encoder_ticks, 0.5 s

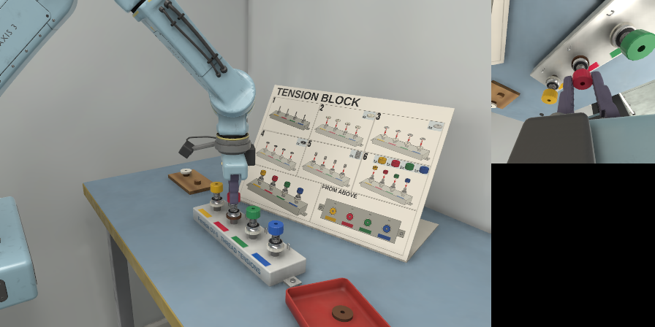R joints 15 38 -3 102 -9 47 -5, 553 -155 94, 0 0 -100, -45 -89 0, 26. Torso joints 518. Camera 161 -805 427, 51 79 -34, 84 -54 0
2222,2476,2013,3209,1941,2585,1988,26,518

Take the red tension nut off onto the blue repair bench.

2374,2470,2214,3238,1758,2580,1379,0,518
